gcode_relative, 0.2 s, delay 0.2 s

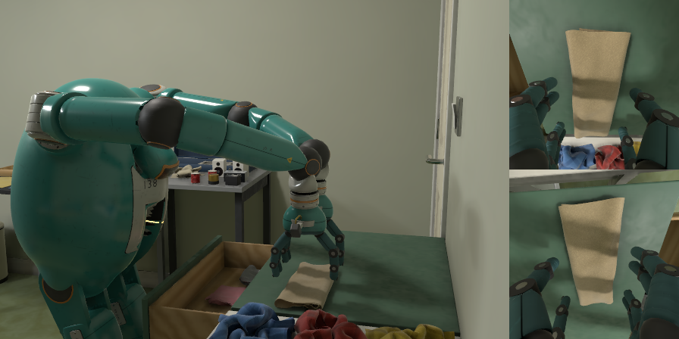R 557 -154 877, 0 8 -100, -100 0 0, 105, tips 0 -62 146, 12 61 147, -12 60 147. L 557 -61 877, 1 -6 -100, 100 -1 1, 106, tips 0 62 146, 12 -61 146, -12 -61 146. Base. Camera 770 -1284 1299, -27 95 -17, 96 27 -1

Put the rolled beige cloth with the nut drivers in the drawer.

T1 G91 G1 X-0.1 Y0.1 Z-4.9 A0.0 B0.5 C0.0 S105.4
T2 G91 G1 X0.9 Y0.5 Z-4.9 A0.0 B0.0 C0.0 S106.1
